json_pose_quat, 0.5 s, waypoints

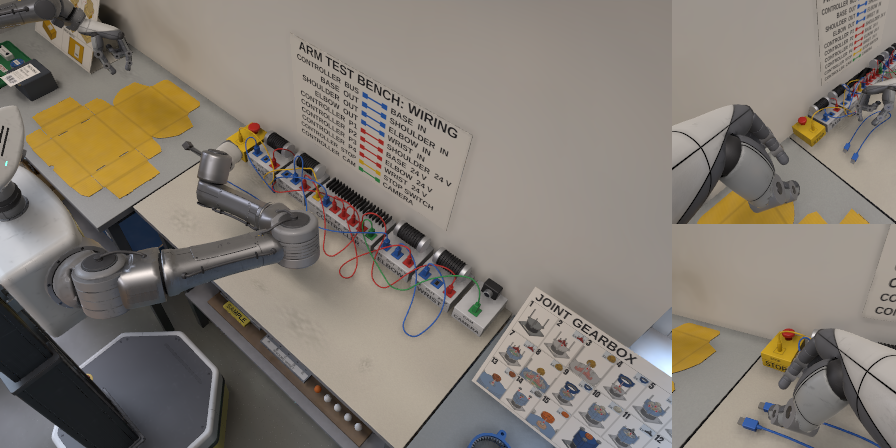R 565 89 936, -9 58 -81, 99 16 0, 12, tips 15 31 134, 17 70 135, 7 47 80, -11 43 72. L 522 419 1123, -13 -32 -94, -93 37 0, 12, tips 15 -31 134, 16 -71 135, 7 -47 80, -11 -43 71. Base. Camera 13 -914 2058, 44 42 -79, 69 -73 0
{"right": {"position": [0.565, 0.089, 0.936], "rotation": [0.234, -0.617, -0.724, -0.200], "gripper": 0.012, "thumb": [0.015, 0.031, 0.134], "index": [0.017, 0.070, 0.135], "middle": [0.007, 0.047, 0.080], "ring": [-0.011, 0.043, 0.072]}, "left": {"position": [0.522, 0.419, 1.123], "rotation": [0.145, 0.552, -0.815, 0.099], "gripper": 0.012, "thumb": [0.015, -0.031, 0.134], "index": [0.016, -0.071, 0.135], "middle": [0.007, -0.047, 0.080], "ring": [-0.011, -0.043, 0.071]}, "base": [0.000, 0.000, 0.000]}

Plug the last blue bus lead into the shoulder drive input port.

{"right": {"position": [0.559, 0.117, 0.850], "rotation": [0.239, -0.616, -0.723, -0.200], "thumb": [0.016, 0.030, 0.134], "index": [0.016, 0.070, 0.135], "ring": [-0.011, 0.043, 0.071]}, "left": {"rotation": [0.144, 0.552, -0.815, 0.098], "ring": [-0.011, -0.044, 0.071]}}
